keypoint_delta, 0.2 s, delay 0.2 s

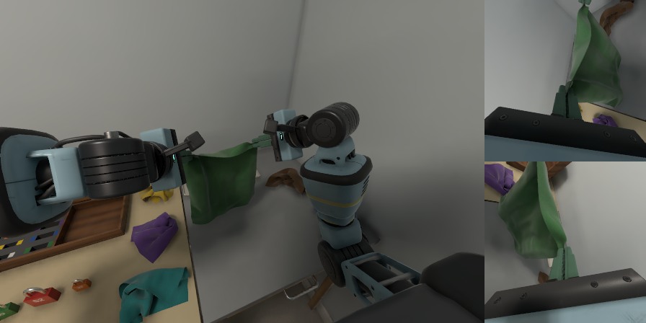R 43 260 428, -59 54 60, -20 -81 55, 2. L -137 257 361, 13 52 85, 19 83 -53, 2. Base. Head -17 37. Camera 1397, 0 60 80, 100 0 0

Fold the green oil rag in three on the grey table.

R485499524512506506510499511 L493500528493506497491499502 B500500500
